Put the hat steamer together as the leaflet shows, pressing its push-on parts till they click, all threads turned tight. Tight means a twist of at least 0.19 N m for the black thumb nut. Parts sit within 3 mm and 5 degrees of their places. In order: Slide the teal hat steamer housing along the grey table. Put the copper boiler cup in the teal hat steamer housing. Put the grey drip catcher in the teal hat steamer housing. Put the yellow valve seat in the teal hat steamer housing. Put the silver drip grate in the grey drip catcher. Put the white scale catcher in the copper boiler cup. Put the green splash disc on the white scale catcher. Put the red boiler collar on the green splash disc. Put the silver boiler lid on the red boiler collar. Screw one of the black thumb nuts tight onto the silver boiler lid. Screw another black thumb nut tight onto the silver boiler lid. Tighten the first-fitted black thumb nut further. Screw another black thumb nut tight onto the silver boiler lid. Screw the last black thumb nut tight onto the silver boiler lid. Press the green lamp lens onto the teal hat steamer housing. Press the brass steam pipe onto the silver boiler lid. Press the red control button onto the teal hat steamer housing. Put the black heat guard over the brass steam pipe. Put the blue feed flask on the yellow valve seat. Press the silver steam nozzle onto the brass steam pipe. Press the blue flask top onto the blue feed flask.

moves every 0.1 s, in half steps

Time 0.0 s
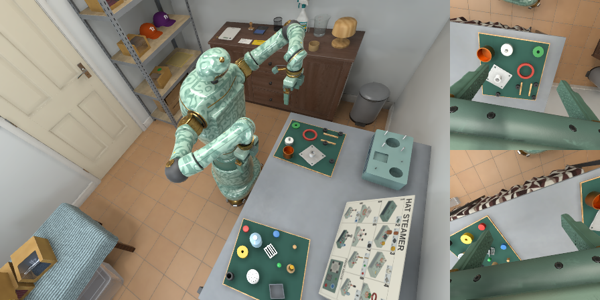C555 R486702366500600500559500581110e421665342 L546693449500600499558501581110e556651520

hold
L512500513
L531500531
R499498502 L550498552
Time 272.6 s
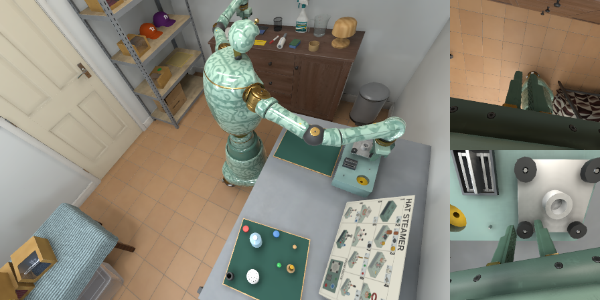C555 R631745380500600500526500597030e559698388 L500713681500600501585501447011e453687635

R498500499500418500500
R500500500500400500500
R500498500500396500500
R500498500500396500500
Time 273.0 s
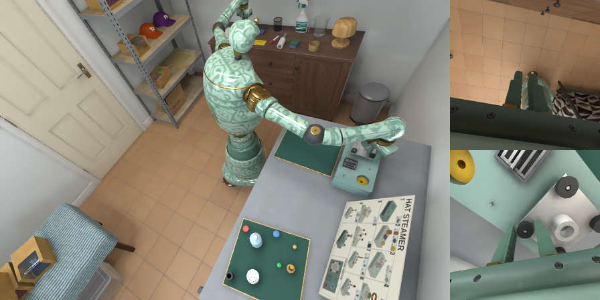C555 R631745380500600500453500588030e559696388 L500713681500600501585501447011e453687635

R498500499500396500500
R498500499501398498500
R500498500501398498500
R500498500500396500500
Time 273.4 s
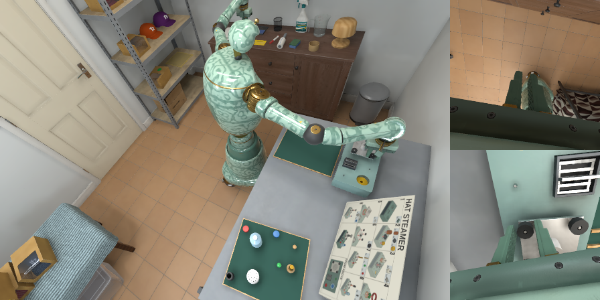C555 R631745380500600501405500530030e559695387 L500713681500600501585501447011e453687635

R500498500500396500500
R500498500501396498500
R499500497501398498500
R498500499500398500500
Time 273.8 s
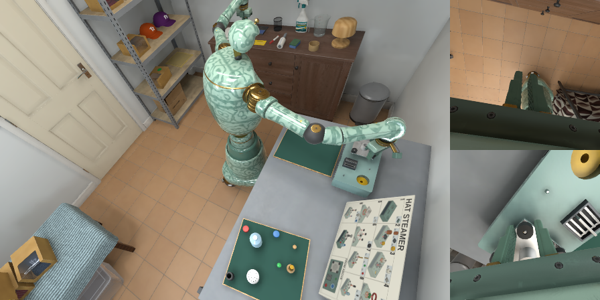C555 R631746380500600501411500454030e559693387 L500713681500600501585501447011e453687635

R500498500498398499500
R500498500499396497500
R498498499501396498500
R498500499500398500500
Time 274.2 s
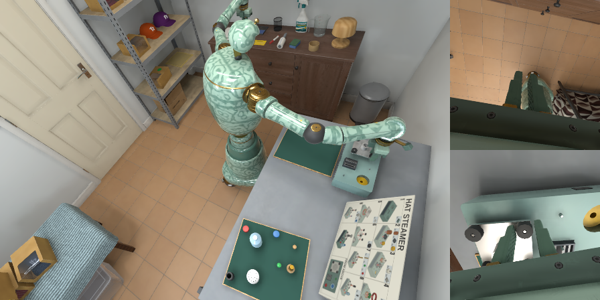C555 R631745380500600500470500405030e559692387 L500713681500600501585501447011e453687635

R500500500500404500500
R500498500500440500500
R500498500500480500500
hold
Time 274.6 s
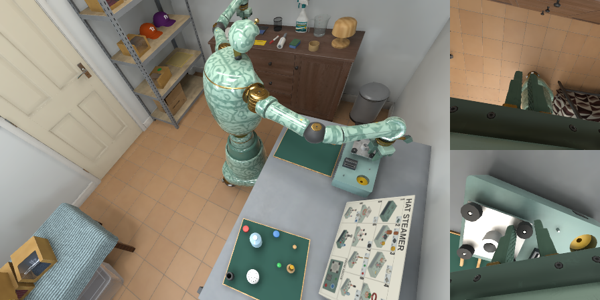C555 R631745380500600500506500400030e559692387 L500713681500600501585501447011e453687635

R500500500500500500491
hold
hold
hold
R498500499500508500500
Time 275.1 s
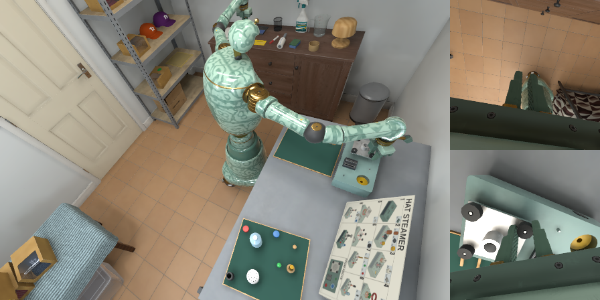C555 R631745380500600500506500400023e559692387 L500713681500600501585501447011e453687635

R498500499500544500500
R498500499500582500500
R500500500500600500500
R500500500500604500500
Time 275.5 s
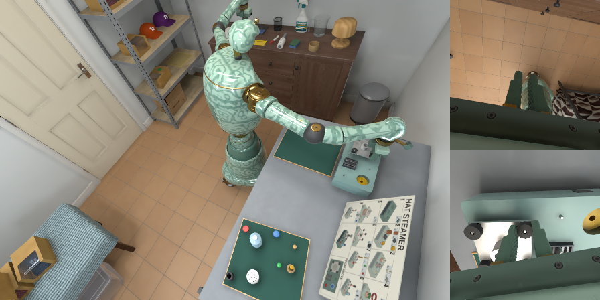C555 R631745380500600500456500410023e559692387 L500713681500600501585501447011e453687635

R500500500500604500500
R500500500500602500500
R500500500500602500500
R500500500502604501500
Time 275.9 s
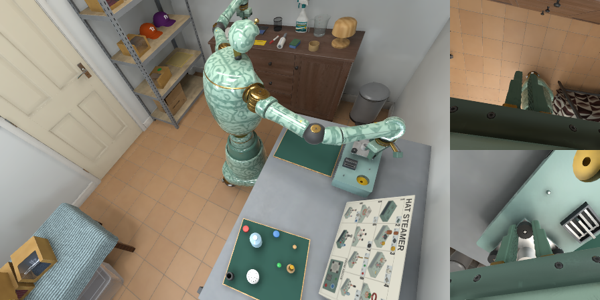C555 R631745380500600500405500468023e559694387 L500713681500600501585501447011e453687635

R500500500502604501500
R500500500499604502500
R500500500499602502500
R500500500500602500500
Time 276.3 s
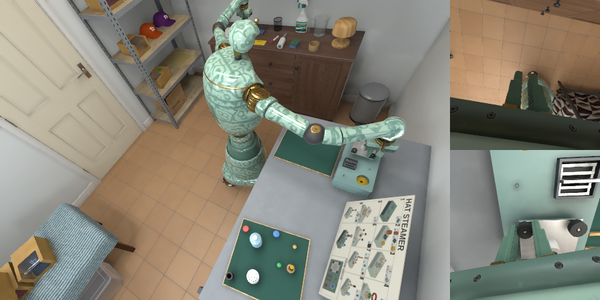C555 R631745380500600500410500544023e559695387 L500713681500600501585501447011e453687635

R500500500500604500500
R501500498500604500500
R501500498500604500500
R501500498500604500500
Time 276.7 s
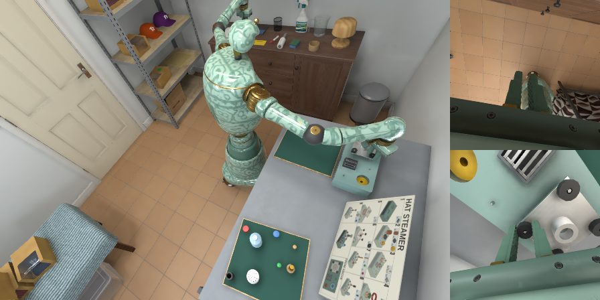C555 R631745380500600500468500595023e559696388 L500713681500600501585501447011e453687635

R501500498500602500500
R501500498500594500500
R501500498500560500500
R501500498500522500500
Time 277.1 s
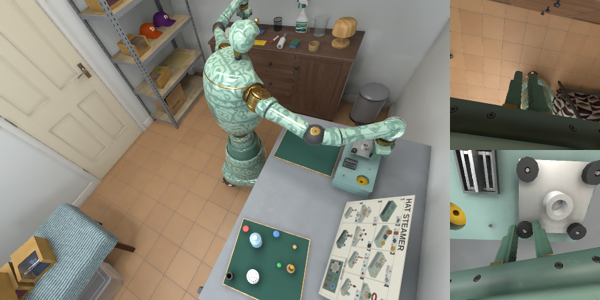C555 R631745380500600500530500595024e559697388 L500713681500600501585501447011e453687635

hold
hold
hold
R498500499500500500507
hold
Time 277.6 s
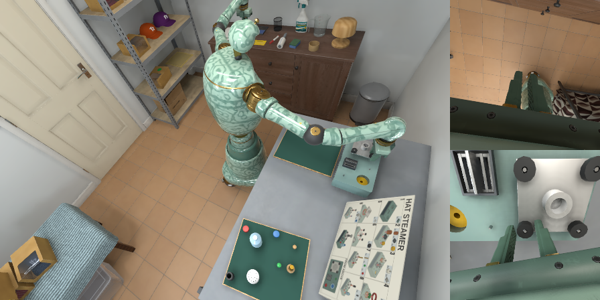C555 R631746380499600500532500595031e559697388 L500713681500600501585501447011e453687635

hold
hold
R500500500501492498500
R500500500501454498500
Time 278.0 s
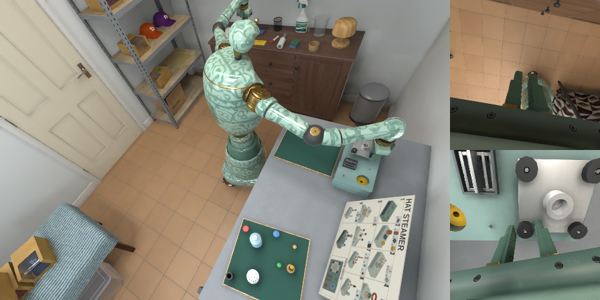C555 R631746380500600500525500597031e559697388 L500713681500600501585501447011e453687635

R500498500500414500500
R500498500500396500500
R500498500500392500500
R498498499500390500500
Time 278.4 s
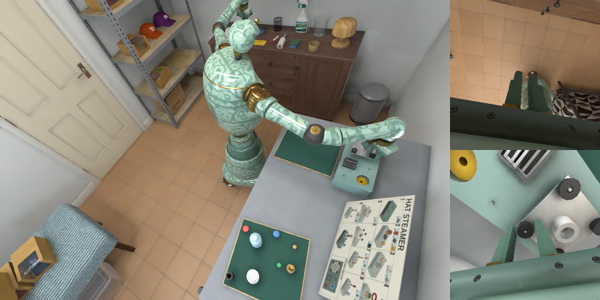C555 R631746380500600500450500586031e559696388 L500713681500600501585501447011e453687635

R498498499501390498500
R498500499501392498500
R500500500500392500500
R500500500498390499500
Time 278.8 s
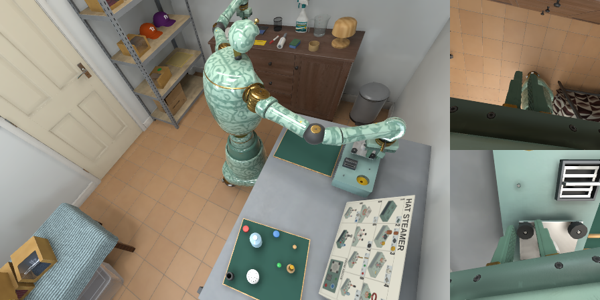C555 R631746380500600500402500521031e559694387 L500713681500600501585501447011e453687635

R500498500501390498500
R498498499500392500500
R500500500500392500500
R500500500501392498500
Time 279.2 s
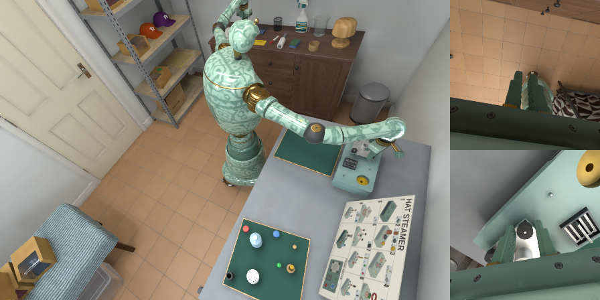C555 R631746380500600501418500443031e559693387 L500713681500600501585501447011e453687635

R500498500501390498500
R498498499498390499500
R500500500500392500500
R500498500501392498500
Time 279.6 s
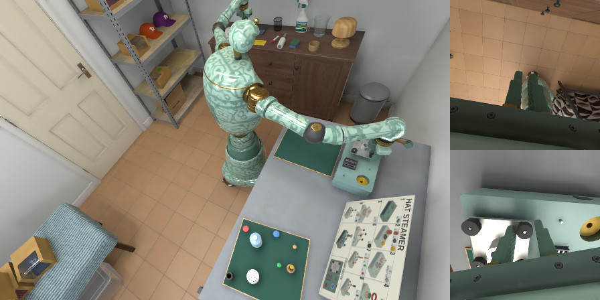C555 R631746380500600500487500401031e559692387 L500713681500600501585501447011e453687635

R500498500501390498500
R498500499500390500500
R498498499500392500500
R500498500500392500500
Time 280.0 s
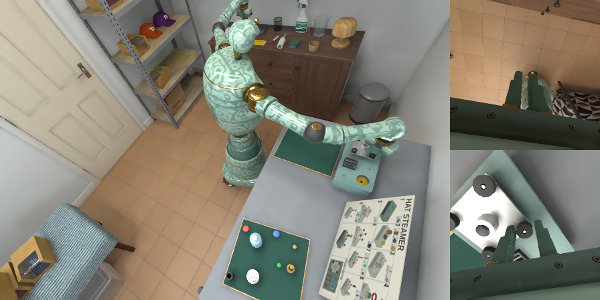C555 R631746380500600500564500423031e559691387 L500713681500600501585501447011e453687635

R500500500501390498500
R500500500501392498500
R498500499500392500500
R498498499500390500500
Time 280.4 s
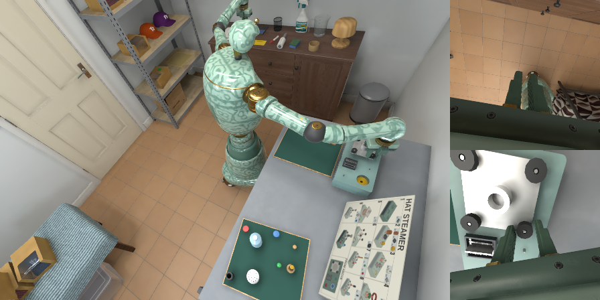C555 R631746380500600500600500495031e559690387 L500713681500600501585501447011e453687635

R500498500500390500500
R500498500500392500500
R498500499500400500500
R498500499501436498500
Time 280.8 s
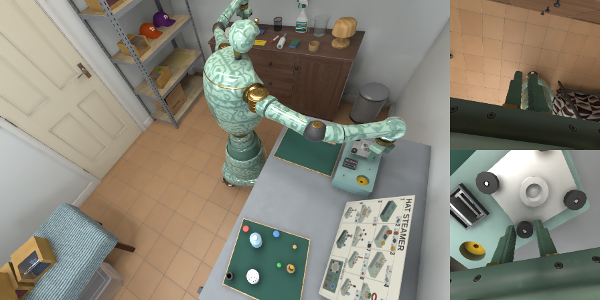C555 R631746380500600500576500565031e559689387 L500713681500600501585501447011e453687635

hold
R500498500500498500500
R500498500500500500486
R500500500500500500500
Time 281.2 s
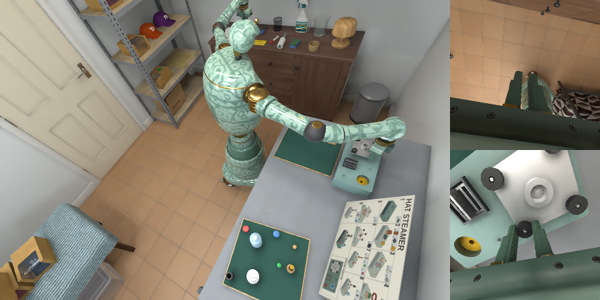C555 R631746380500600500573500568023e559689387 L500713681500600501585501447011e453687635

R498500499
hold
R498500499500508500492
R498500499500542500500
R498500499500578500500
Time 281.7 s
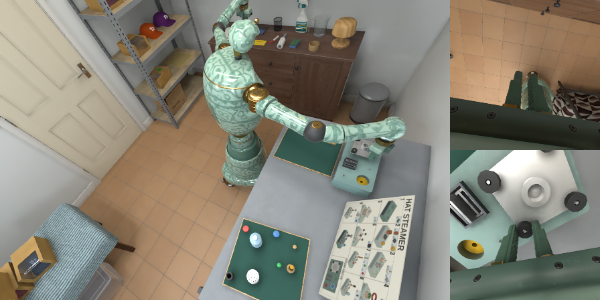C555 R631746380500600500582500558023e559689387 L500713681500600501585501447011e453687635

R500500500500594500500
R500500500500600500504
R500500500502602501500
R500500500502602501500
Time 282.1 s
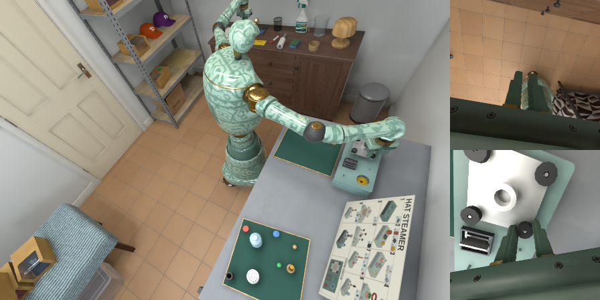C555 R631746380500600500599500490025e559690387 L500713681500600501585501447011e453687635

R499500497500600500490
R500500500500600500490
R500500500499600502490
R500500500499600502500
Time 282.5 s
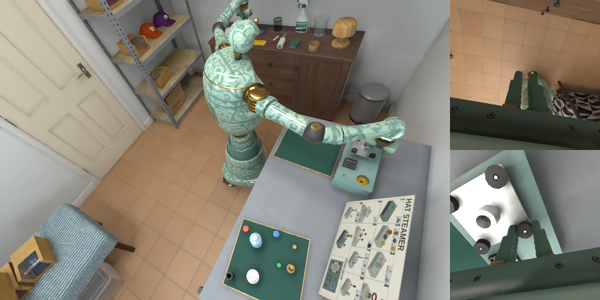C555 R631746380500600500567500426024e559691387 L500713681500600501585501447011e453687635

R500500500500600500490
R500500500500602500490
R499500497500602500490
R501500498500594500500
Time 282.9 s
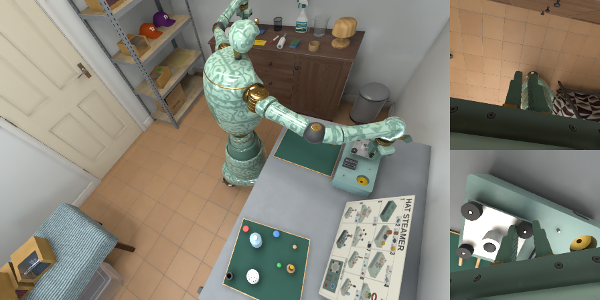C555 R631746380500600500499500400024e559692387 L500713681500600501585501447011e453687635

R500500500500560500490
R500500500500522500490
hold
hold
hold
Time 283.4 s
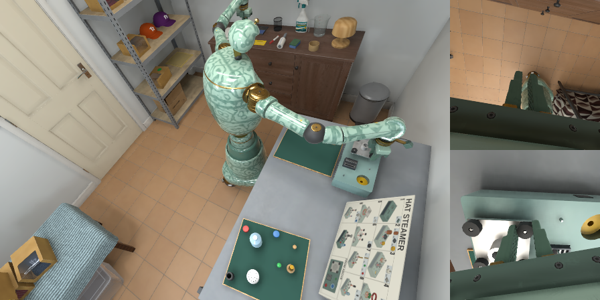C555 R631746380500600500473500404024e559692387 L500713681500600501585501447011e453687635

hold
R498500499500502500510 L520500482
R498496499500502500508 L542500465
R501476498 L558498450
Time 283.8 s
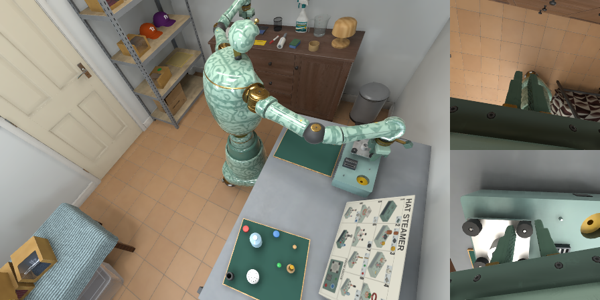C555 R631745380500600500473500404032e559692387 L506713676500600501585501447011e454688635

R501454498 L568498443
R500430500 L570500442e531496504
R498412499 L565500444e529488503
R498402499 L552498456e525490501
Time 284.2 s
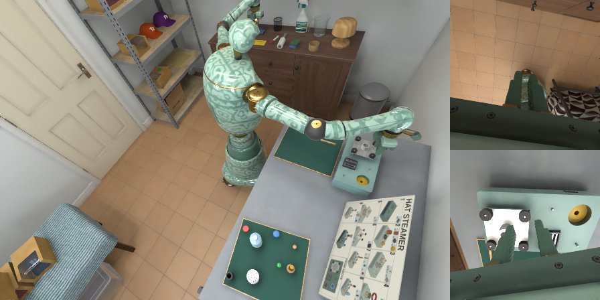C555 R631728380500600500472501404032e559687387 L521713664499600501585501447011e460687636

R498406499 L536500469
R499424502 L517500483
R499446502
R498472499
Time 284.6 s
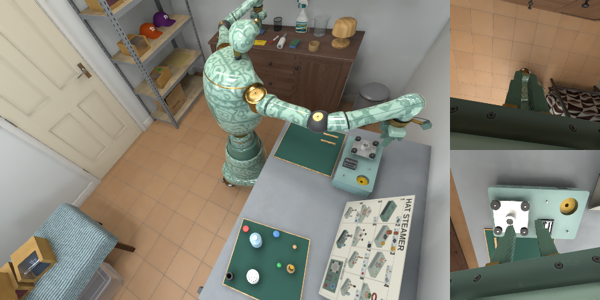C555 R631714380500600501472501404032e562679390 L524713661500600501585501447011e463687636

hold
hold
R500500500
R500498500498500499500
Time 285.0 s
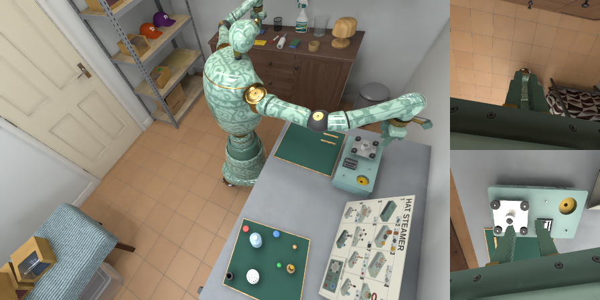C555 R631714380500600500472500404032e562678391 L524713661500600500585500447011e463687636

B499498495
B496496485
B493493474
L500496496 B491489464
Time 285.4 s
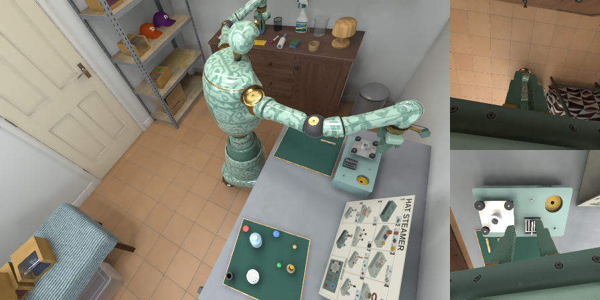C555 R623713369500600500467500406032e556678385 L532714655500600500582500442011e468687634

B488486454
B486485446
B484483439
B482481432
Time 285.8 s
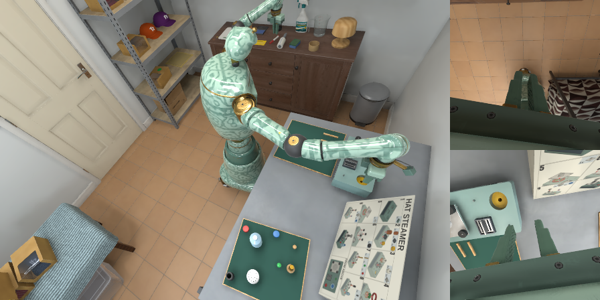C555 R595713335500600500451500413032e534678364 L555714633500600500571500429011e487687624

R498500499 B480480427
B479479424
B479478422
R497498501 B479478422
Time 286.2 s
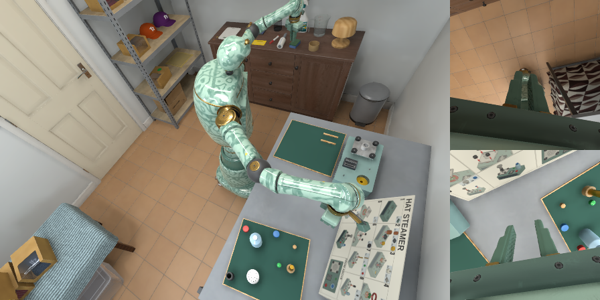C555 R548714299500600500432500427032e496678341 L579713597500600500552501415011e510687605

B479478423
B480479426
B481480429
B483482435
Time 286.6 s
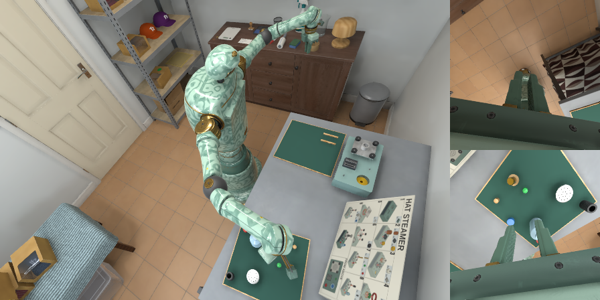C555 R496714275500600500417500443032e454678328 L593713559500600501532501405011e528687581

B485484442
B487486450
B489488459
B492490468
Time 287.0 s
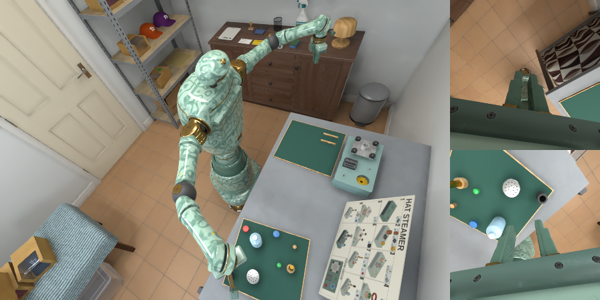C555 R461714266500600500410500456032e425678324 L597713533500600501518501402011e537687563

B494493478
B497497489
B500499494
B503497490
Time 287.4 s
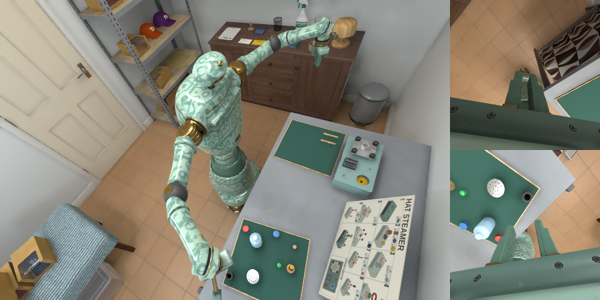C555 R452713265500600499409500459032e416678324 L599713527500600500514500401011e539687558

B506494479
B508490468
B510487458
B512485449
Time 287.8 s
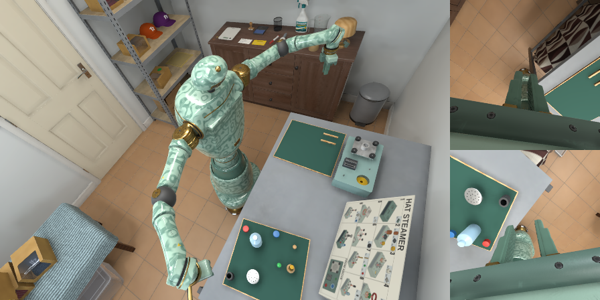C555 R432714258500600500405500469032e404678321 L605713503500600500504500400011e548687543

B514483441
B515480434
B516478429
B517477425
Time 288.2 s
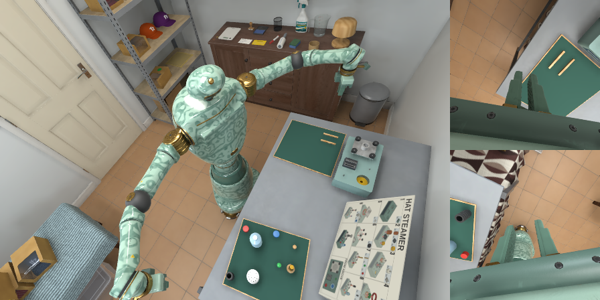C555 R391714252500600500401500489032e378678320 L611713456500600500483500401011e563687508

B518476423
B518476421
B518476422
B518477424
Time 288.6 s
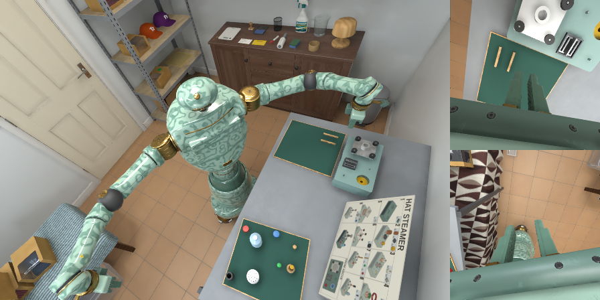C555 R343714255500600500401500513032e347678324 L605713401500600500460501408011e571687464

B517478428
B515480432
B514482439
B513484447
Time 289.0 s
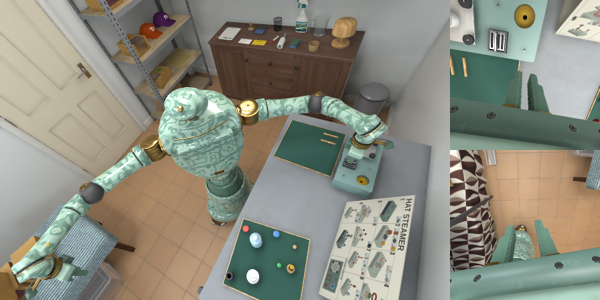C555 R305714267500600500406500533032e321678334 L591713358500600500443501418011e570687424

B511486455
B508489464
B506493475
B504496486
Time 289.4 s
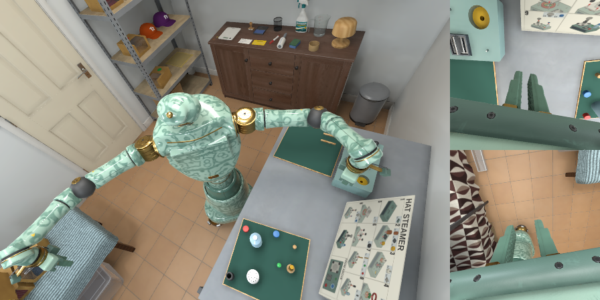C555 R287714276500600500409500542032e308678342 L580713338501600500435501424011e565687403

hold
hold
hold
hold
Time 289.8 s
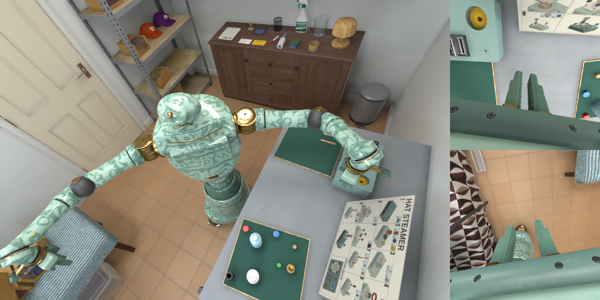C555 R287713276500600500409500542032e308678342 L580713338500600500435500424011e565687402

hold
hold
hold
L478506480500500500505
L453512460500500500512
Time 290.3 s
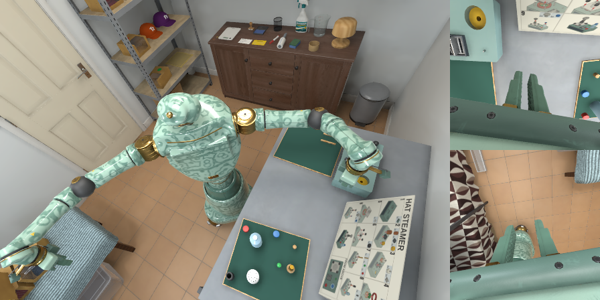C555 R287713276500600500409500542032e308678342 L579714336500600500435500424016e565687401

L435518442
L427520435500500500507
L424522431
L424522431497500501508
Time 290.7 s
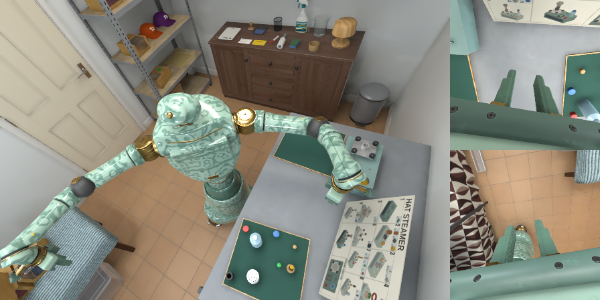C555 R287714276500600500409500542032e308678342 L564718322501600501435501424030e562689389

L424522431
L424520431
L424520431
L421520433
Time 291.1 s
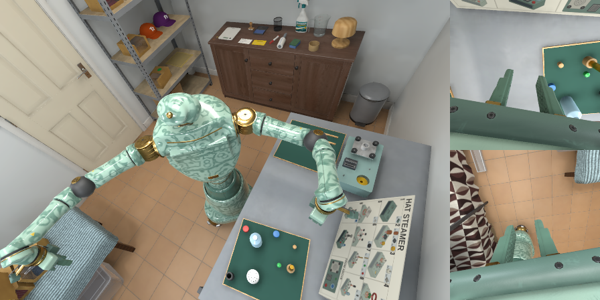C555 R287714276500600500409500542032e308678342 L547723306500600500435500424038e556691374

L421522433
L424522431
L426522432
L424522431
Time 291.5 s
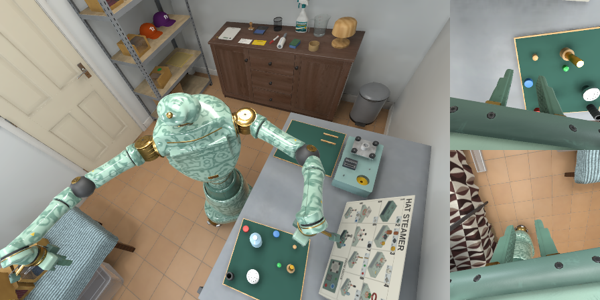C555 R287714276500600500409500542032e308678342 L530728291500600500435500424038e544694359

L423520433
L427520435
L438524444
L454530458
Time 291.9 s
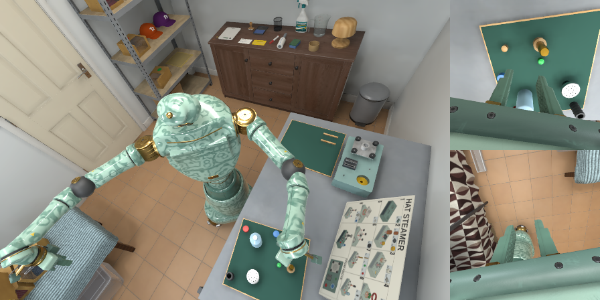C555 R287714276500600500409500542032e308678342 L514734277500600501435500424038e528695346

L475536477
L490538492
L499526497
hold
